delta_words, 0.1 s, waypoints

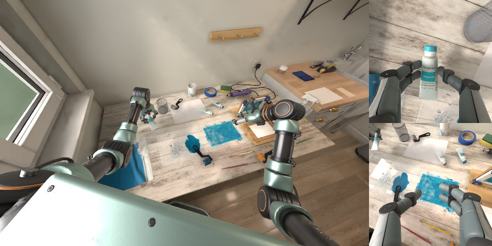R 275 497 415, -39 78 50, 80 2 59, 34, tips 0 -26 146, 12 25 147, -12 25 147. L -233 647 538, -5 99 11, 87 -1 49, 29, tips 0 21 145, 12 -24 146, -12 -26 146. Base. Head 14 52. Camera 726, 0 79 61, 100 0 0

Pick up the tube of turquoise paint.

R left 15 away 12 tipnear 13 cw 13 tipleft 14 close 1t500500500i500499499m500499499 L right 40 up 20 near 7 tipnear 2 cw 14 tipright 4 close 15t500491497i500507498m500507498 B500500500 E498501
